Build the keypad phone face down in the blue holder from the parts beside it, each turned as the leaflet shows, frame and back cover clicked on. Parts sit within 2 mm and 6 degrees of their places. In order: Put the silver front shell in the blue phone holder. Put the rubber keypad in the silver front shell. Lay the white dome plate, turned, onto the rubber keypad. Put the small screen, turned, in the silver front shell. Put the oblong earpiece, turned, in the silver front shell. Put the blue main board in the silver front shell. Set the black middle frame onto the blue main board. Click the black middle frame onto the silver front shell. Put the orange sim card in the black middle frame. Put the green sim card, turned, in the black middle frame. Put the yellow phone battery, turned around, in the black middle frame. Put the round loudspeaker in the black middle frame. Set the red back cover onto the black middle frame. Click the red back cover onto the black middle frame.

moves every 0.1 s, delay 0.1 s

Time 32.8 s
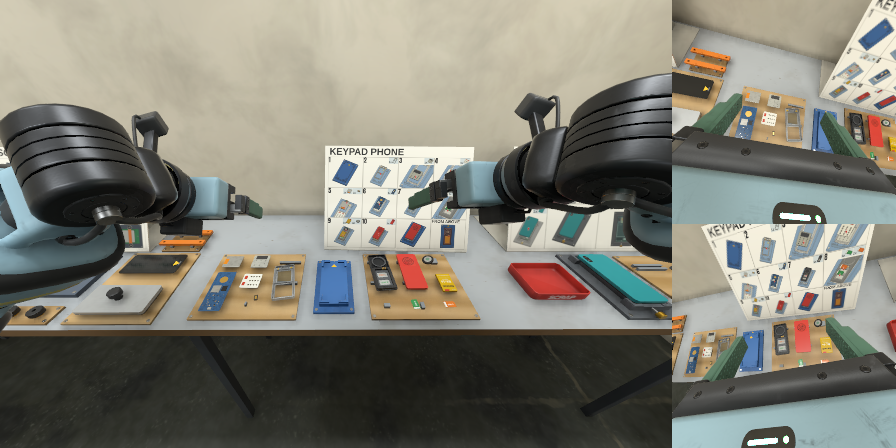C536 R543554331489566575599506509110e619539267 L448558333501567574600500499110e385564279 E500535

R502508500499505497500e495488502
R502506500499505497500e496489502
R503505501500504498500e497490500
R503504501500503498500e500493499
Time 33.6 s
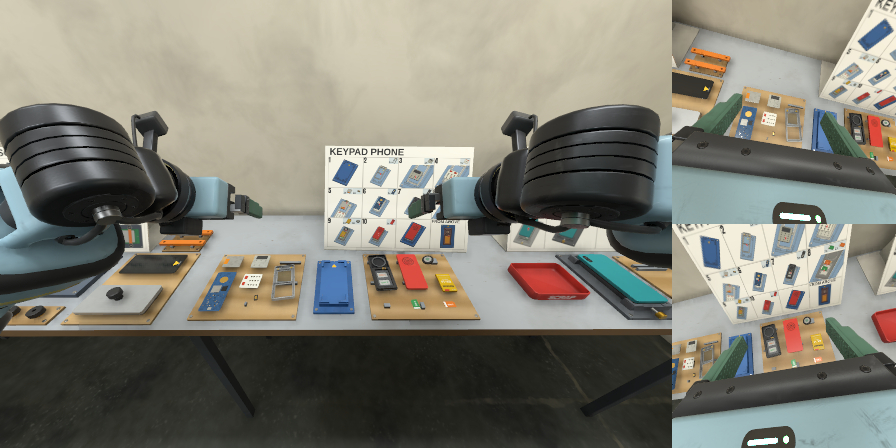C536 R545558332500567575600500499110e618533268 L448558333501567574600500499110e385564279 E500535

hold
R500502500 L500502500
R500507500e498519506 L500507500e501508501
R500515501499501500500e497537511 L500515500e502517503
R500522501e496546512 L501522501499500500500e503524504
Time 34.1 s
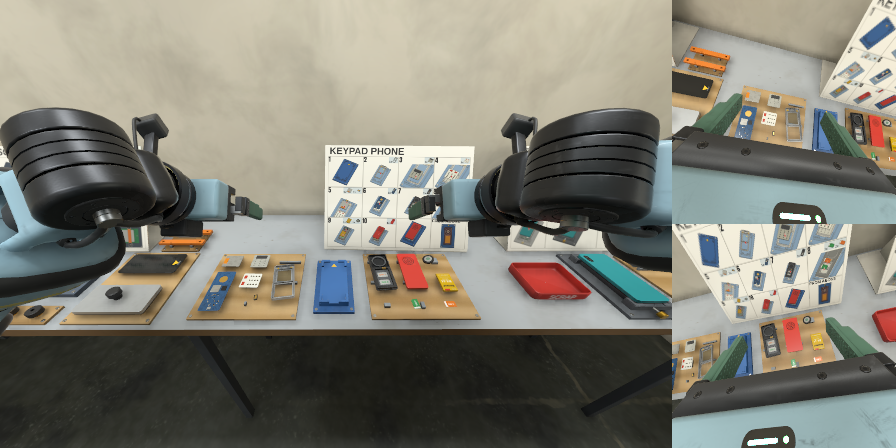C535 R545559331501567574600500499110e617538269 L448559332501567574600500499110e385565279 E500535

R500526501e497546510 L500525501e502526503
R500527500e497544508 L500526500e501527502
R500524500e497539507 L500524500e501525502
R500518501e497531506 L500519501e501521503
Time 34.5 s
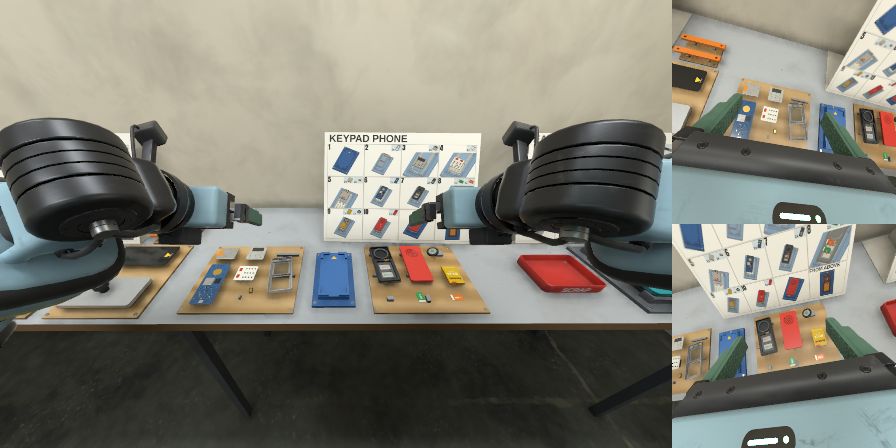C536 R545561329501567574600500499110e616548271 L448561330501568574600500499110e385567277 E500535

R500518500e498529506 L500518500e501520503
R500520500e497530506 L500519500e501521504
R500521500e497532506 L500520500e501522504
R500520500e497531507 L500520500e501522504
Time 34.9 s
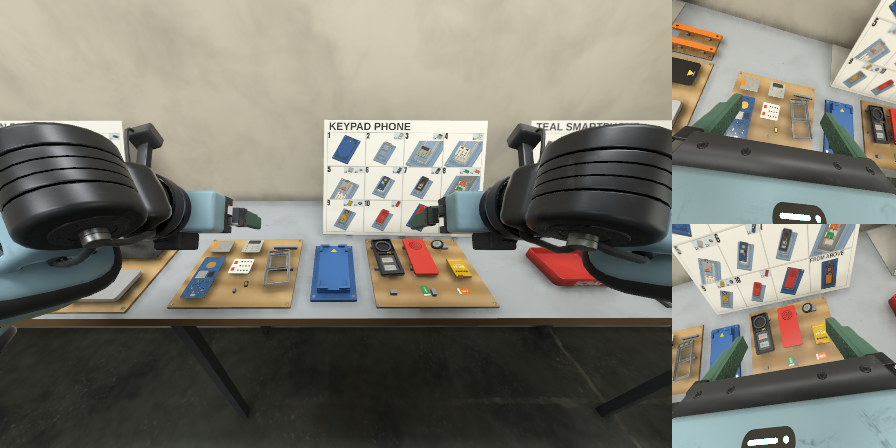C536 R545561326501567574600500499110e615552271 L448561327501568574600500499110e386568276 E500535

R500519500e496531507 L500519500e501522505
R500519500e495533508 L500519500e501522505
R500517500e494533509 L500517499e502521506
R500510500e493527509 L500510499e503516508
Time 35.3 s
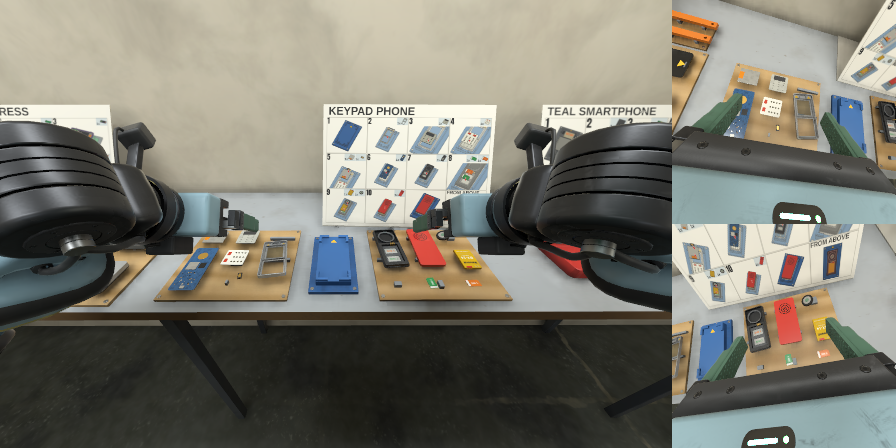C536 R545559323501567574600500499110e613557271 L448559324501567574600500499110e386568276 E500535

R500504499e494517507 L500503499501500500500e502508505
Re497507503 L500499500
hold
R500501500500500500500
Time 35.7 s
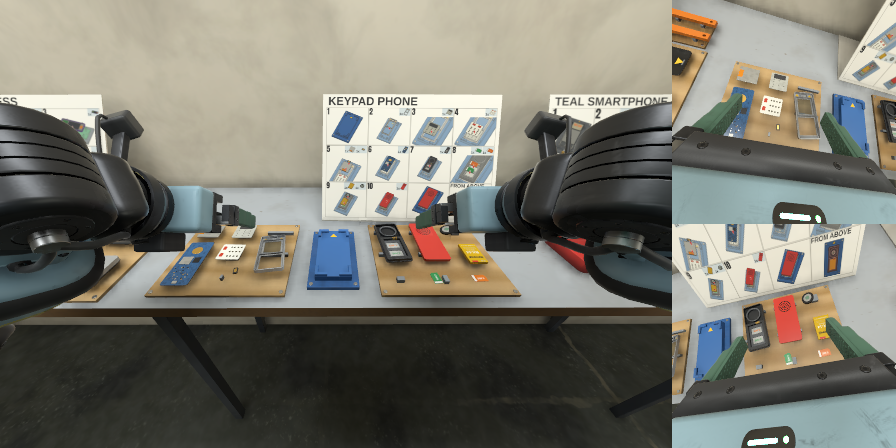C535 R545557322501567574600500499110e611558272 L448557323501567575600500499110e387567276 E500535

hold
L500500500
L503494502e500489503
L508490505499498500500e502478507
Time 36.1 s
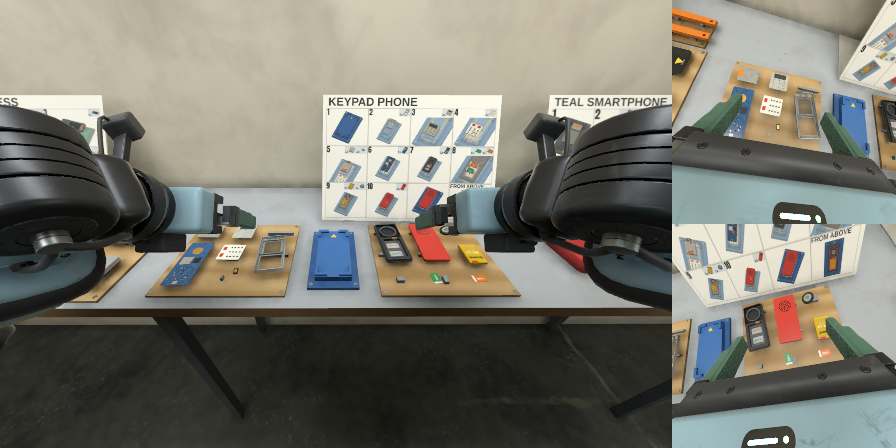C536 R545557322501567574600500499110e611558272 L448556323501567574600500499110e387565276 E500535

L519496513499494501500e511471513
L529507520498491502460e522470518
L533522523498491501460e525476517
L529533521498492501462e520483512
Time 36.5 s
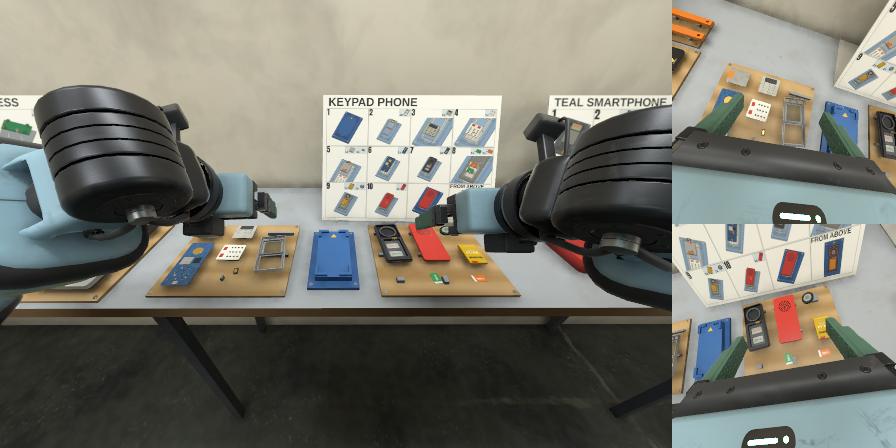C536 R545557322501567574600500499110e611558272 L459559331491569572599502510092e394553283 E500535

L518538513499495500500e509489505
L508535505500498500500e497493499
L501527501e494497497
L500516500e496499498
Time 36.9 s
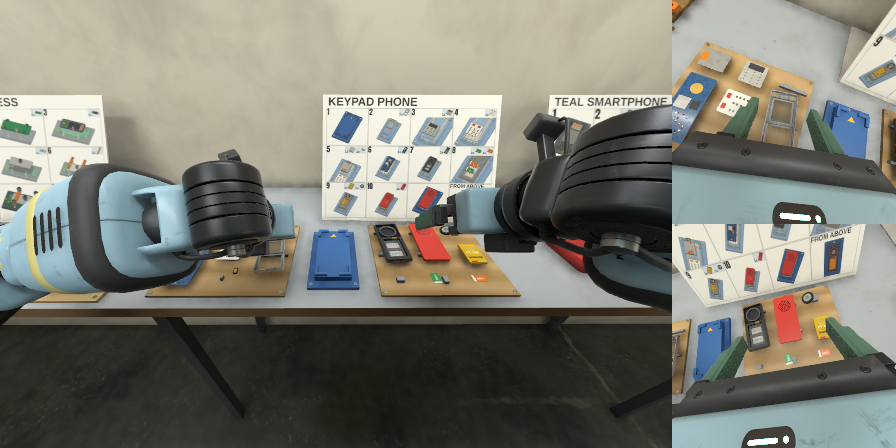C536 R545557322501567574600500499110e611558272 L464573334487569571599503515068e396550284 E500535

L500508499e497500499
hold
L500500500
hold
L501502500500500500496
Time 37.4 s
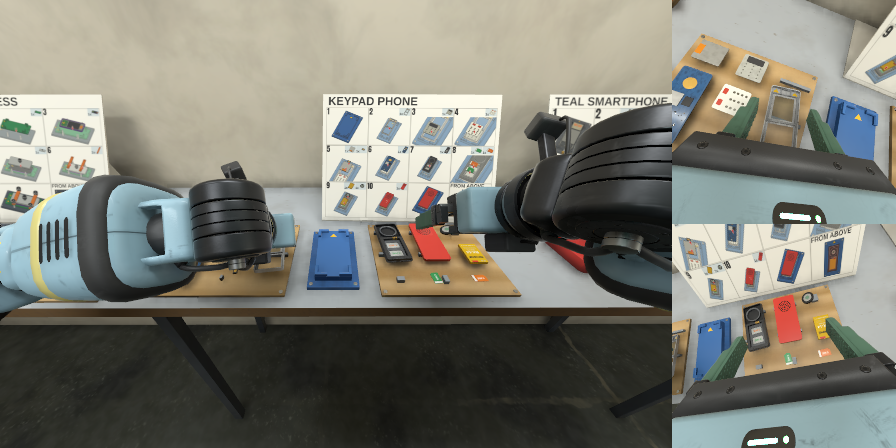C536 R545557322501567574600500499110e611558272 L464574334487569571599503515068e396549284 E500535

L501506500
L501510500
L500511500
L500509500
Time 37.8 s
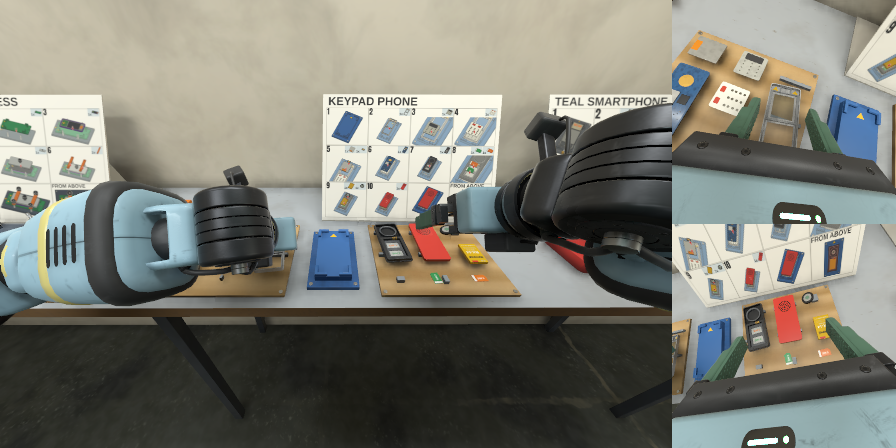C536 R545557322501567574600500499110e611558272 L464577334487569571599503515064e396551284 E500535

L500506500
L500504500
hold
hold
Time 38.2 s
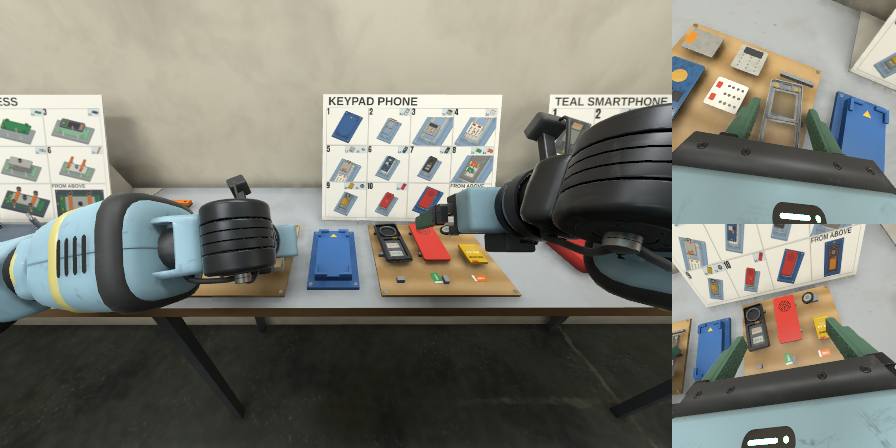C536 R545557322501567574600500499110e611558272 L464580334487569571599503515064e396552283 E500535

L500500500500500500485
hold
hold
hold
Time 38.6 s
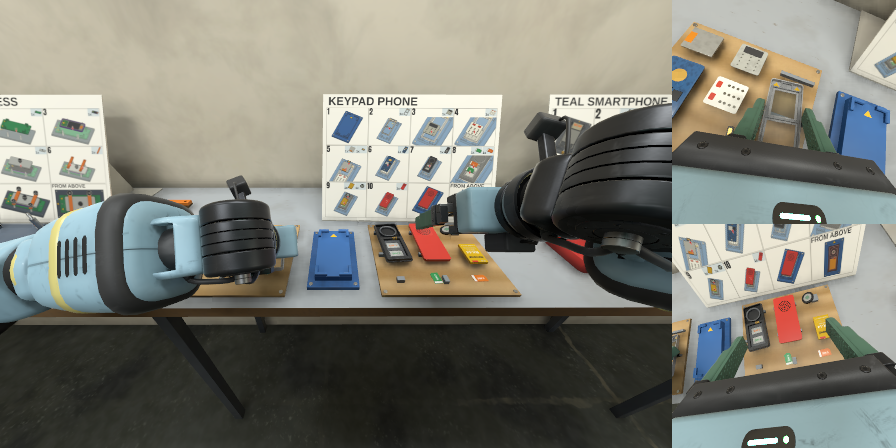C536 R545557322501567574600500499110e611558272 L464580334487569571599503515051e396552283 E500535

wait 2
L500495499
L501490499
L504487500
L509487500501501500500
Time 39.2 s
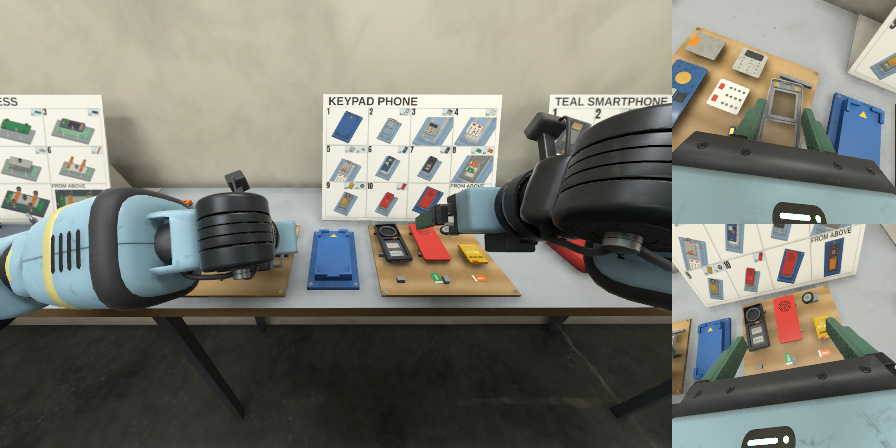C536 R545557322501567574600500499110e611558272 L464577334487569571599503515051e396551284 E500535

L522489500503503500500e515483507
L537492500505505500500e523480510
L547496500506508500500
L550499500507509499500
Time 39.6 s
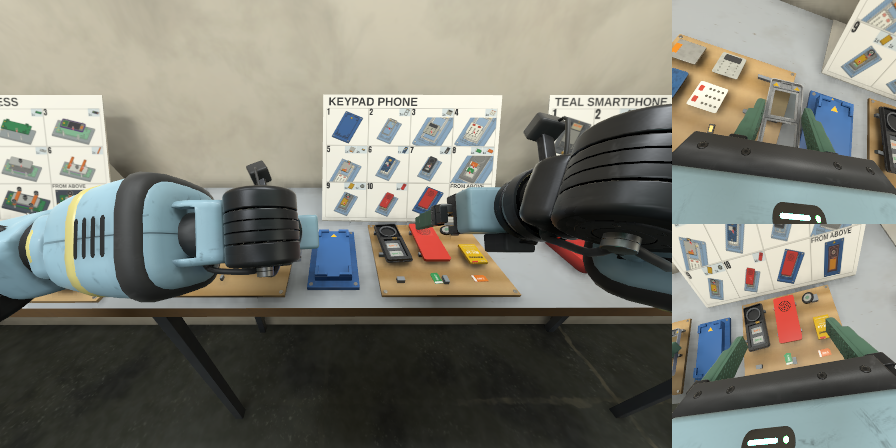C535 R545557322501567574600500499110e611558272 L478573334493564576600502508051e406545288 E500535

L544502500506508499500
L536502499505506499500
L523505499
L512507500501502500500
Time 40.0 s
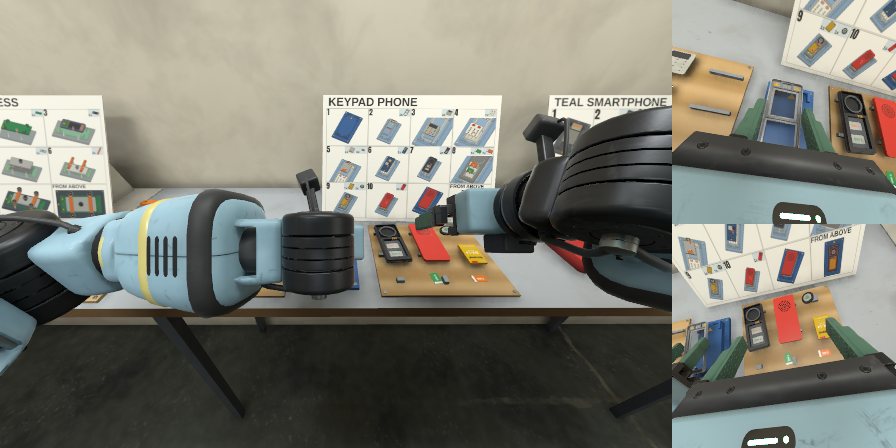C536 R545557322501567574600500499110e611558272 L494574334500559581600500499051e417547291 E500535

L504505501
hold
hold
L500503500
L500506500
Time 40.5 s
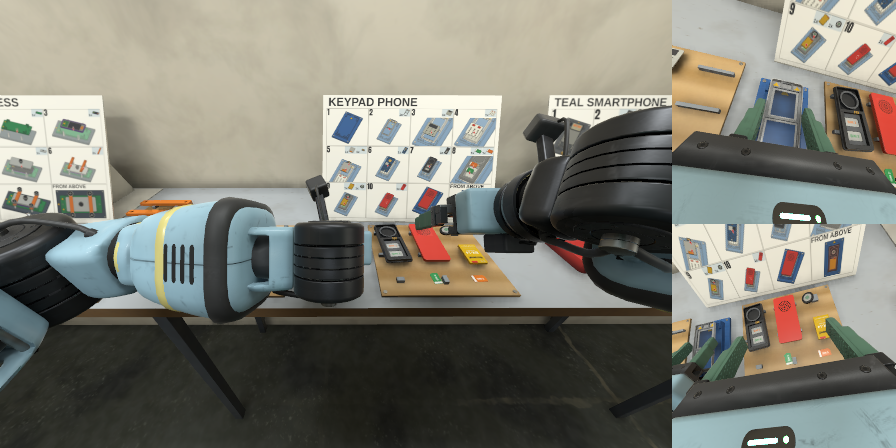C536 R545557322501567574600500499110e611558272 L495576334501559581600501498051e418548291 E500535

L500506500
L500505500
L500504500
Le500498500
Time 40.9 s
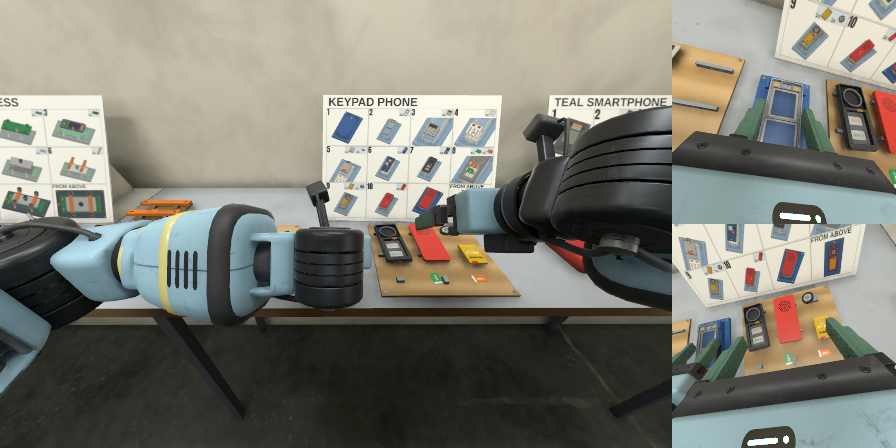C536 R545557322501567574600500499110e611558272 L495578334501559581600501498051e418550291 E500535

L500501500
hold
hold
L500500500500500499508
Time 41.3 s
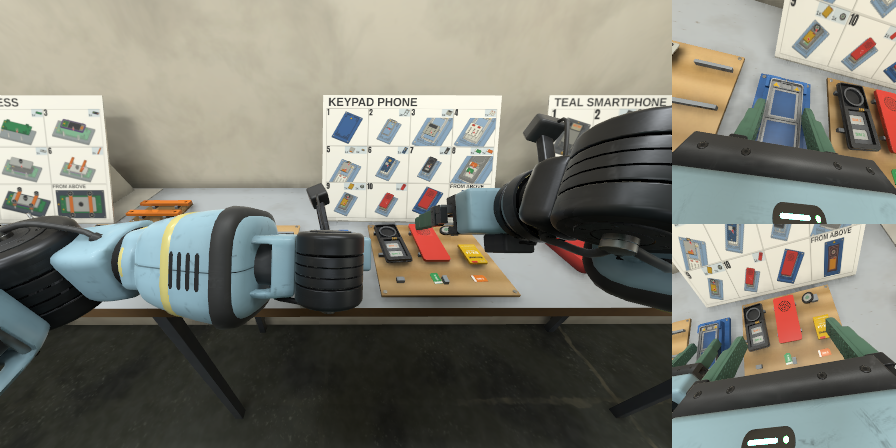C536 R545557322501567574600500499110e611558272 L495578334501558581600501498051e418549291 E500535

hold
hold
L500500500
L500498500
L500494500
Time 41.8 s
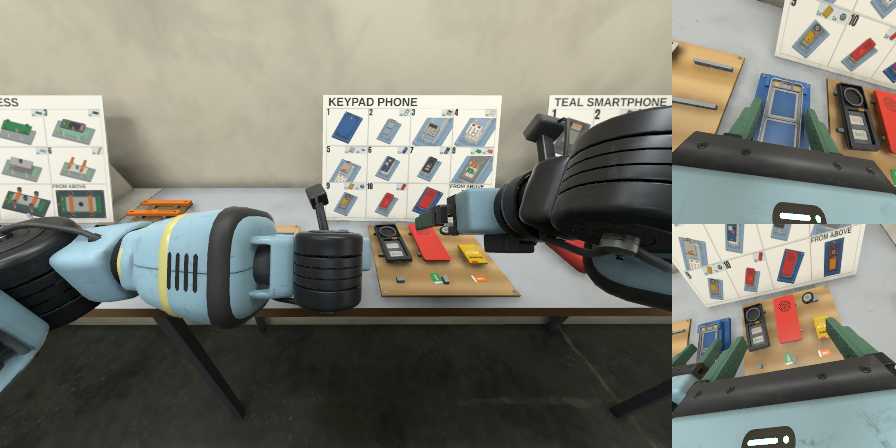C536 R545557322501567574600500499110e611558272 L495578334501558581600500498059e417549291 E500535

L500493500
hold
hold
hold
L497495501
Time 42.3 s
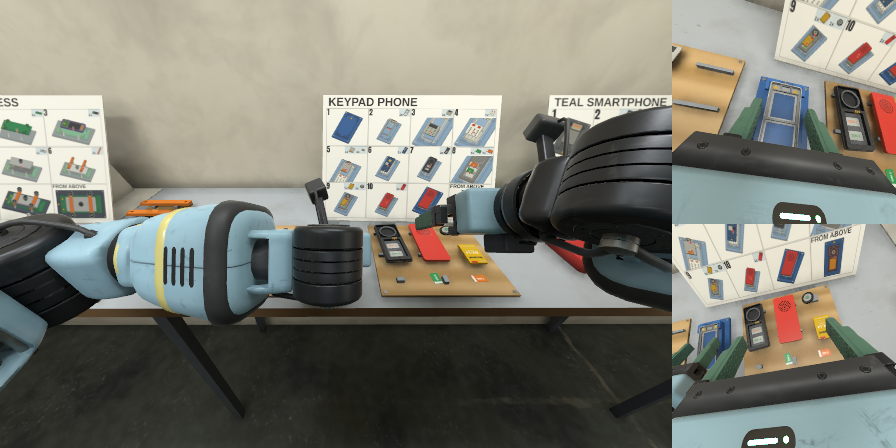C536 R545557322501567574600500499110e611558272 L495577334501558581600500498059e417548291 E500535

L492490503
L479489507
L466492512
L456495515500499500500e459497487
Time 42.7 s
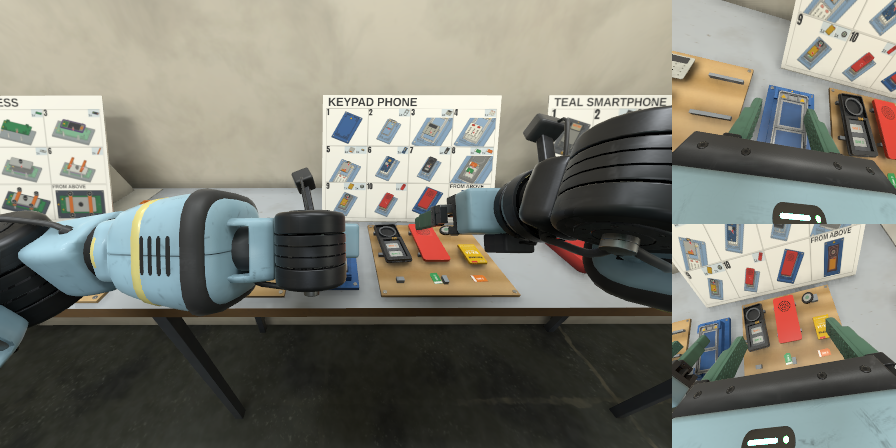C536 R545557322501567574600500499110e611558272 L487573337501558581600500498059e409547289 E500535

L452497517e457497484
L451498517e457500481
L451500517e459503479
L451501517e461503477
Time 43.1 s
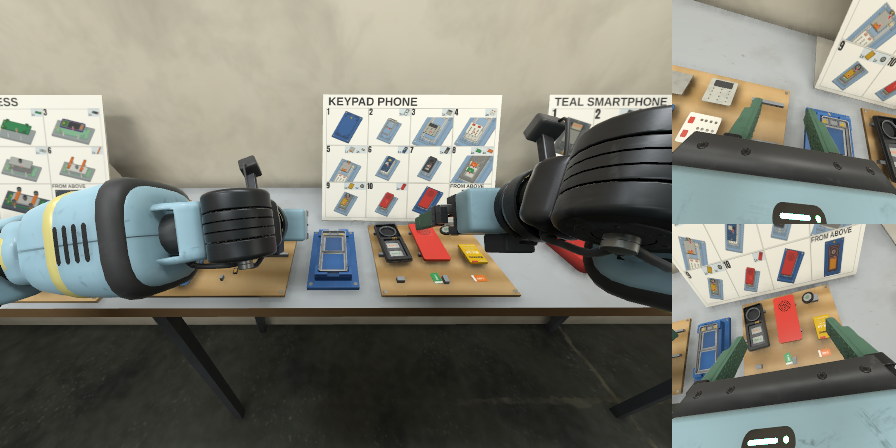C536 R545557322501567574600500499110e611558272 L466572344501559581600500499059e391546281 E500535

L451502517e466503477
L458502514501499500500e473502480
L467503511
L480505507
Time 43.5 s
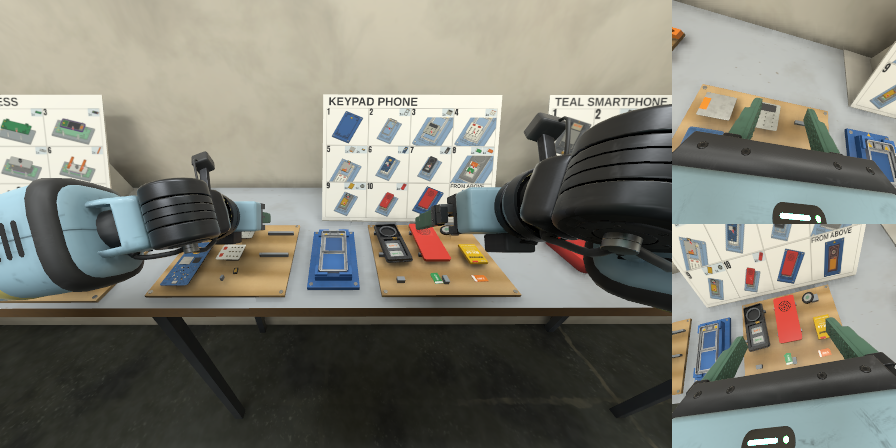C536 R545557322501567574600500499110e611558272 L448573350500558582600500500059e379547273 E500535

L489506504
L495505502
hold
hold
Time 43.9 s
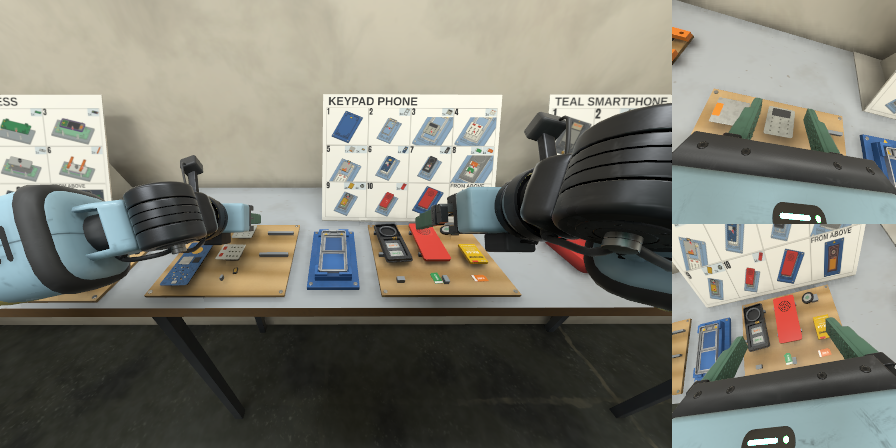C536 R545557322501567574600500499110e611558272 L445575351500558582600500500059e377549271 E500535

hold
L501505500500500500497
L501510500
L500512500
L500510500
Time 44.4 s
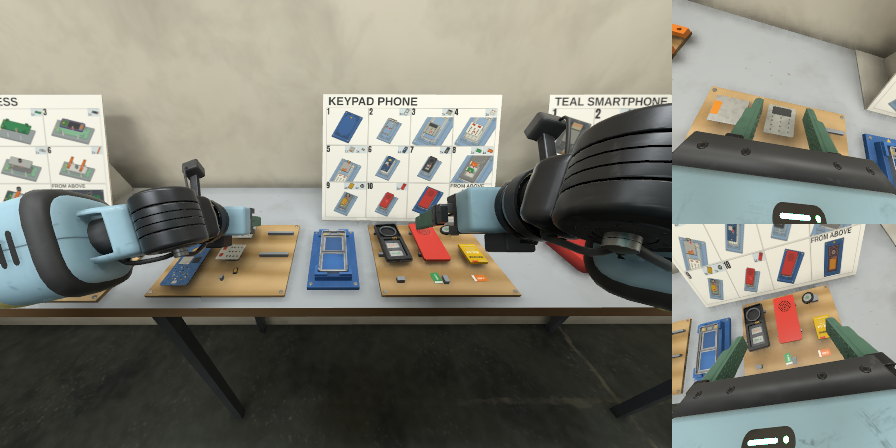C536 R545557322501567574600500499110e611558272 L445577351500558581600500500056e377550271 E500535

L500507500
L500504500
L500502500
hold
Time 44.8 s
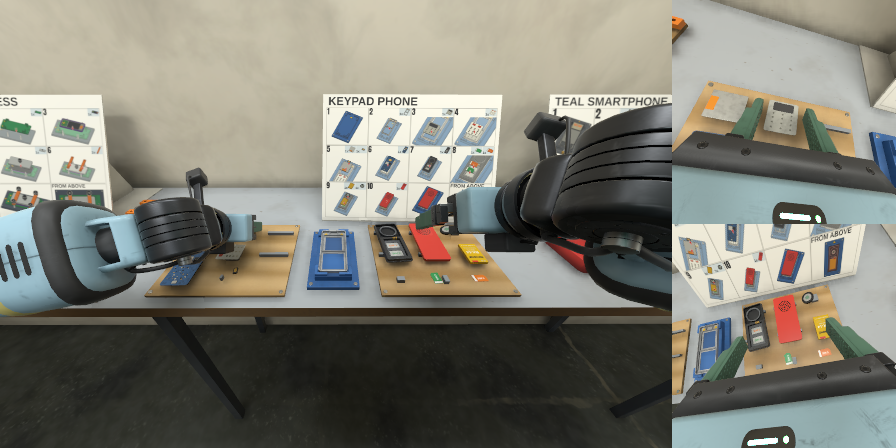C536 R545557322501567574600500499110e611558272 L445580351500558582600500500056e377551271 E500535

hold
L500500500499500500485
hold
hold
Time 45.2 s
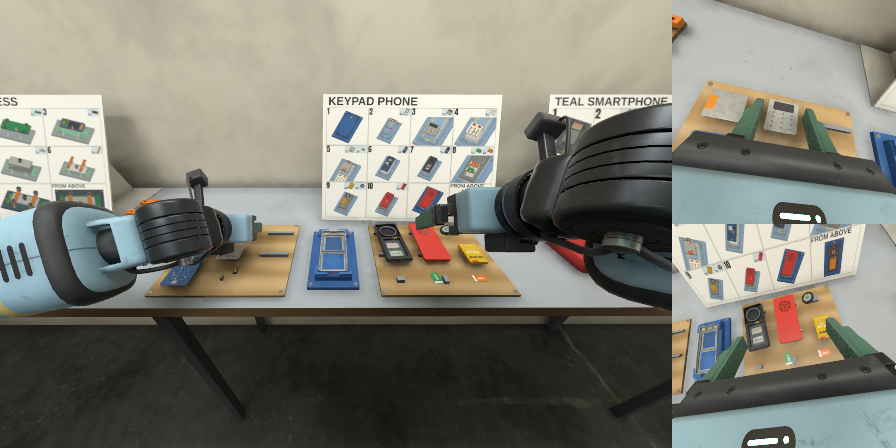C536 R545557322501567574600500499110e611558272 L445580351500559581600500500044e377551271 E500535

L500500500
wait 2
L502494499
L507488496
L520486490
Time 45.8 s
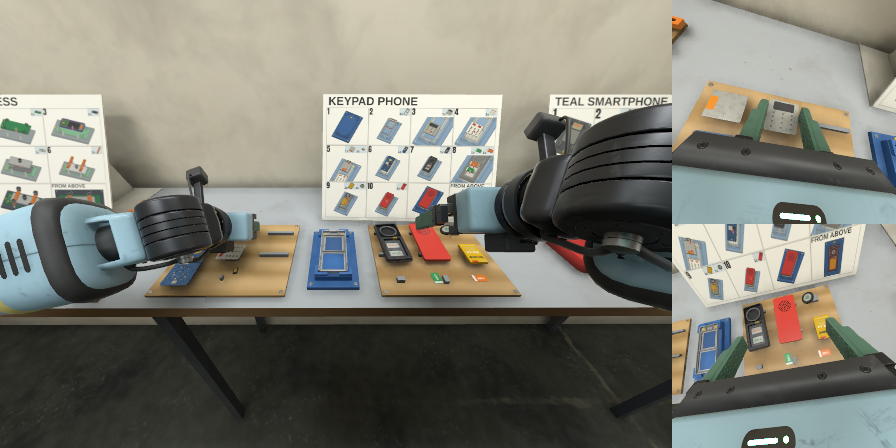C536 R545557322501567574600500499110e611558272 L446578351500559581600500500043e378550272 E500535

L533488483e520491516
L544491479e527491521
L548494476e533494523
L550497475e537497523
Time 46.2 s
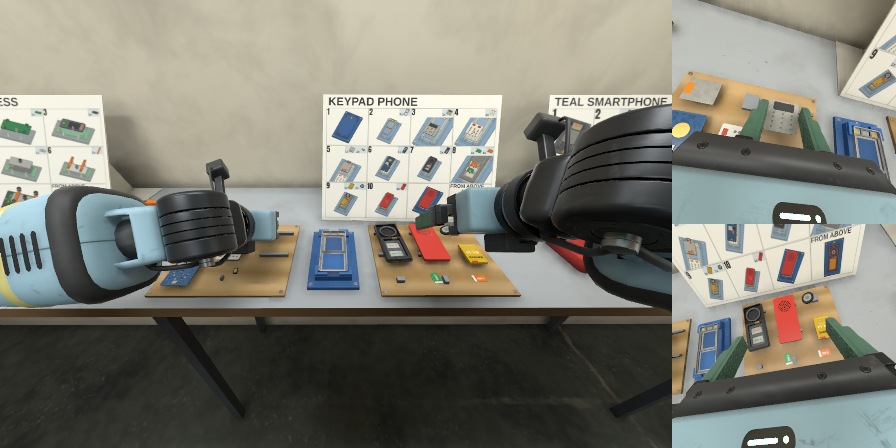C536 R545557322501567574600500499110e611558272 L461574344500558581600500500043e385548277 E500535

L549497476500501500500e542496522
L550499476e543497520
L548500476e547497518
L542500479e541487513
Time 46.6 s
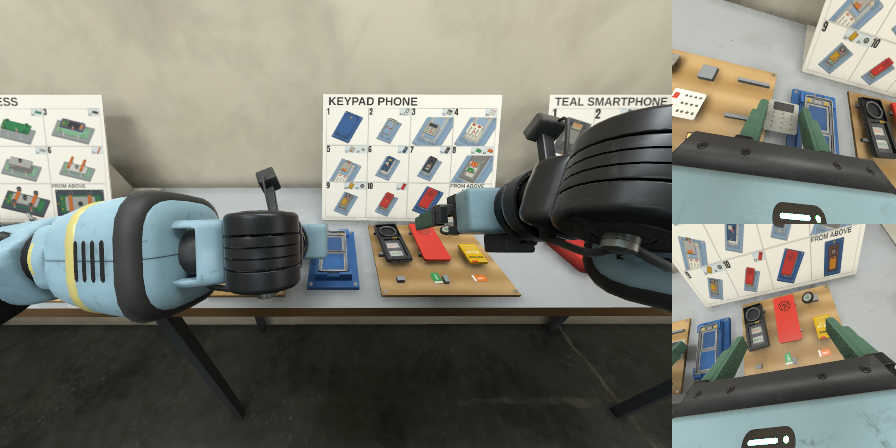C536 R545557322501567574600500499110e611558272 L485573332501558581600500499043e407546288 E500535

L533503483e533484508
R500499500 L521503490e522488504
L511506494e513494502
L504505498
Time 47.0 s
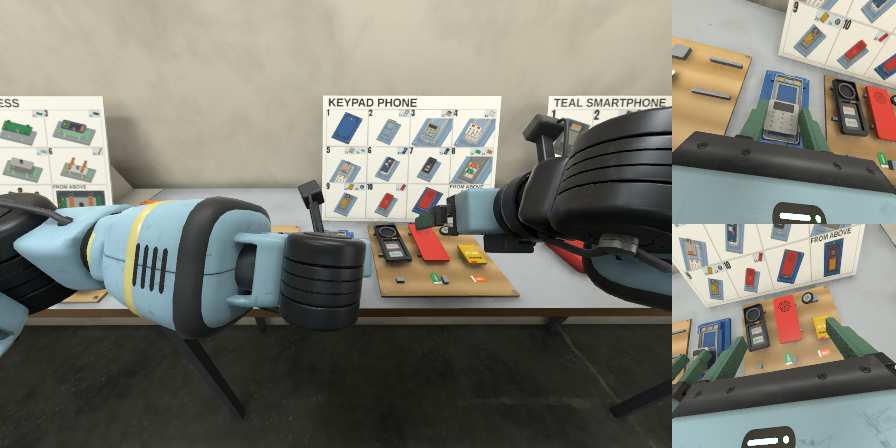C535 R545557322501567574600500499110e611558272 L495575326501558581600500499043e418541291 E500535

hold
hold
hold
L500503500
L500505500
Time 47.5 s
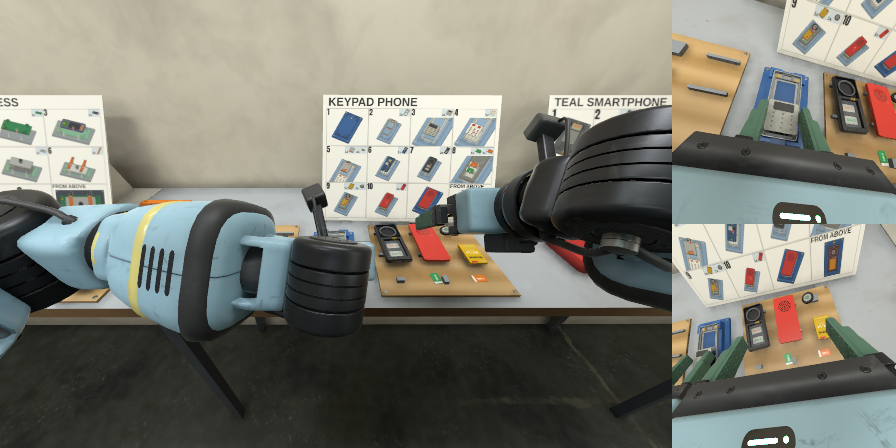C536 R545557322501567574600500499110e611558272 L495575326501558581600500499043e418541291 E500535

L500504500
L500502500500499500500
L500501500
hold
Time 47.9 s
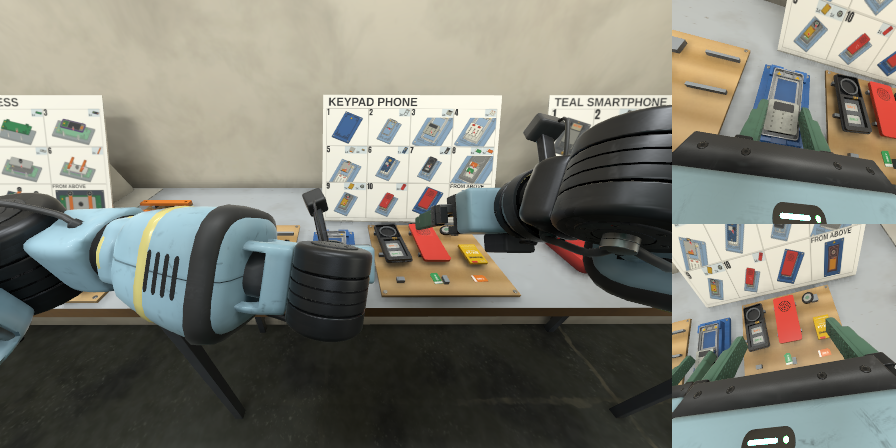C536 R545557322501567574600500499110e611558272 L495576326500558581600500500043e418542291 E500535

hold
L500500501
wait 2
L500500499
hold
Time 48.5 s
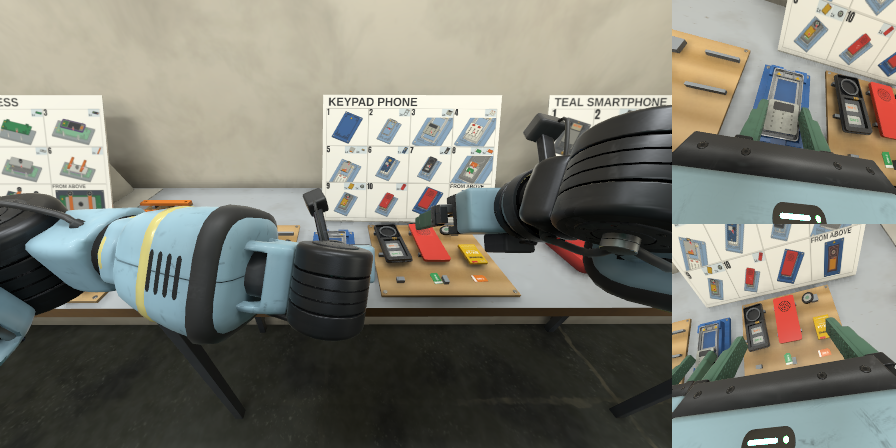C536 R545557322501567574600500499110e611558272 L495577327500558581600500500043e418542291 E500535

hold
hold
L501500501500501500500
L501499502
L500500501
